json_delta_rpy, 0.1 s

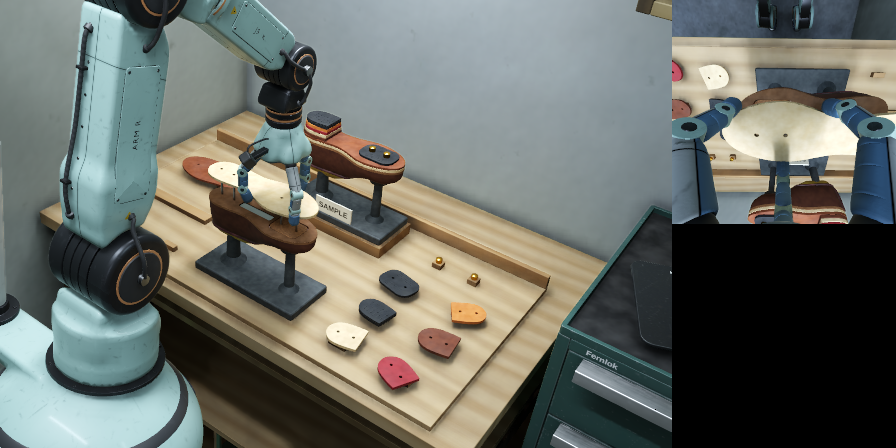R 336 1 223, 0 0 -100, 49 87 0, 99, tips 0 -61 148, 49 27 147, -49 27 147. Base. Camera -554 -706 962, 69 45 -57, 59 -80 7

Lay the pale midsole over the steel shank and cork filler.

{"arm": {"position": {"x": -0.3, "y": -0.7, "z": -4.3}, "grip": 0.59}}
